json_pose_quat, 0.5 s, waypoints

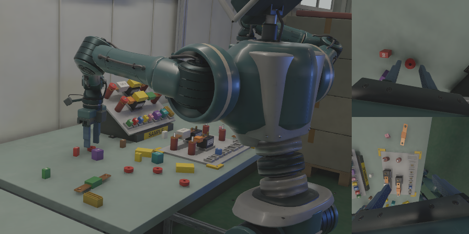R 348 -315 261, 0 0 -100, -85 -53 0, 110. L 588 156 33, 0 0 -100, 45 -89 0, 47. Base. Camera -612 906 480, 71 -67 -24, -67 -74 7
{"right": {"position": [0.348, -0.315, 0.261], "rotation": [0.001, 0.874, -0.487, 0.003], "gripper": 0.110}, "left": {"position": [0.588, 0.156, 0.033], "rotation": [0.001, -0.972, -0.234, -0.001], "gripper": 0.047}, "base": [0.000, 0.000, 0.000]}

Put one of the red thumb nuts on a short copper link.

{"right": {"rotation": [0.000, 0.873, -0.487, 0.003]}, "left": {"position": [0.587, 0.156, 0.016], "rotation": [-0.001, -0.968, -0.251, -0.003]}}
